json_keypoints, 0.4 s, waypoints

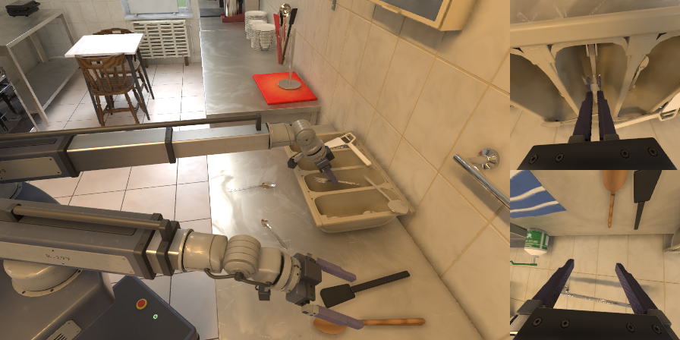R 348 -728 1058, 42 -80 -44, 88 47 0, 80. L 757 -533 964, 39 -39 -83, 71 71 0, 9. Camera 34 -712 1604, 62 43 -66, 58 -82 1
{"right": {"points": [297.0, -632.7, 1110.6, 303.3, -751.4, 1058.1, 391.8, -704.7, 1058.5]}, "left": {"points": [709.8, -485.4, 1064.1, 767.0, -522.6, 964.4, 746.9, -542.8, 964.4]}}

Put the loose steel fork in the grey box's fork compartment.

{"right": {"points": [296.9, -632.7, 1111.2, 303.3, -751.4, 1058.5, 391.7, -704.7, 1058.9]}, "left": {"points": [714.4, -491.0, 1064.3, 768.6, -530.6, 964.3, 754.5, -544.8, 964.3]}}
